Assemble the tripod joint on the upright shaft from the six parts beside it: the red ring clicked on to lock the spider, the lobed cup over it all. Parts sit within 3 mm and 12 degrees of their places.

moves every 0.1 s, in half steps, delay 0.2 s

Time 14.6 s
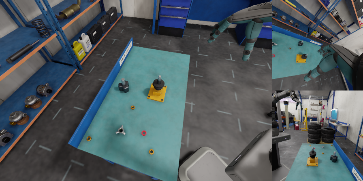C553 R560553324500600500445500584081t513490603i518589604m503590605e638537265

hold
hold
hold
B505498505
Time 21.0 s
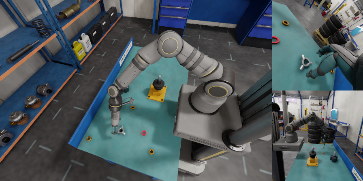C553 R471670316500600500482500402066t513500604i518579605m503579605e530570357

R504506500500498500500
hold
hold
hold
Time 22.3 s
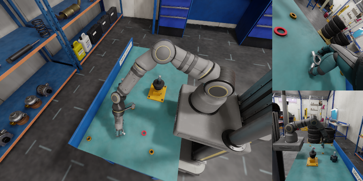C553 R473683315500600500485500401047t513510604i518569605m504570605e526580358

Rt501511499i500492500m500495500
Rt501512498i499492499m500495499
Rt501514498i499491499m500494499
Rt501515498i499490499
Rt501516498
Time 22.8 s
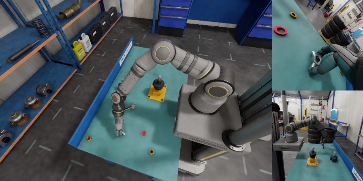C553 R473683315500600500485500401044t513512604i518568605m503568605e526580358

R501492503t501517497i500489499m501494499
R501476503t501518497m501493499
R508454510t501519496i499488498e515460498
R521434524500504500500t501520496i499487498
R539420544501510498500t502521496i499486498m500492498
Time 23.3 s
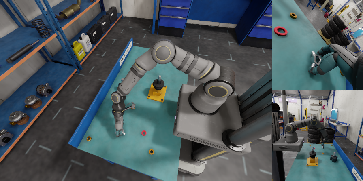C553 R473682315500600500485500401043t513512604i518567606m503568605e526579358

R556410562501514498500t502522495i499485497
R569408576501518498500
R576410583503522499500
R578414587502526497500
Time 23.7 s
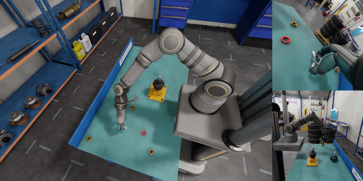C553 R478670321500600501480501402043t513512604i518567605m503568605e534567361

R580418588502528497500
R581424591502530497500
R583426592504530498500
R586430594503532499500
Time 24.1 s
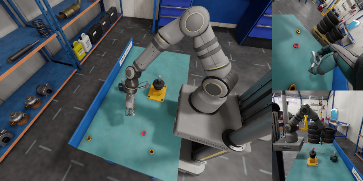C553 R491656335501600502467502406043t513512604i518567605m503568605e551552363

R587434596501532498500
R588440598501532498500
R587446599501532498500
R589452600500530500500
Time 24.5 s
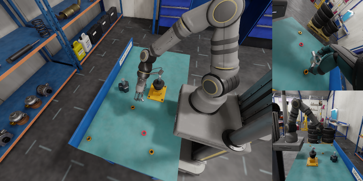C553 R506644351502600503450504413043t513512604i518567605m503568605e568541355

R592458602500528500500
R589470600497526501500
R583484592497522501500
R567500578496520502500
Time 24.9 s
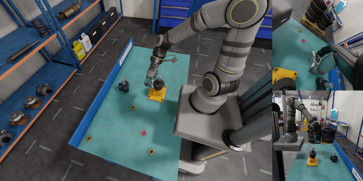C553 R521635368502600503436504424043t513512604i518567605m503568605e576538345

R551518559496516502500
R533522538498512503500
R515516521499506502500
hold
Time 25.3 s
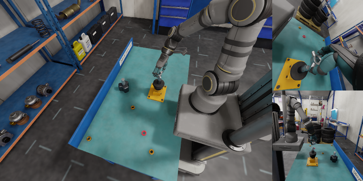C553 R533634381501600501427501432043t513512604i518567605m503568605e579538348

hold
Rt500522495
hold
hold
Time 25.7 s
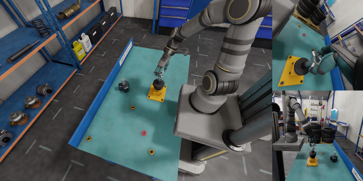C553 R535637384500600500425500434043t513512604i518567605m503568605e579538350

hold
hold
R499498502
hold
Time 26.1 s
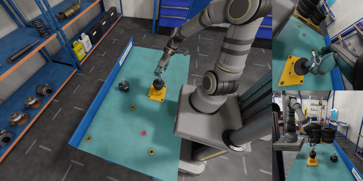C553 R535637384500600500425500434043t512512604i518567605m503568605e579538350

hold
R499502502t503531491i499480496m501489497
R502506501499498502500t504533490i499478495m501488497
R502510501t504534490
R502512501
R502514501500498500500
R501514503
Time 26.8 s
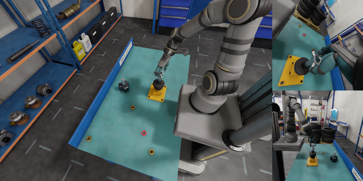C553 R535637384500600500425500433042t512513604i518567605m503568605e579539351

R499514502
R499512502
R500512500
R500514500
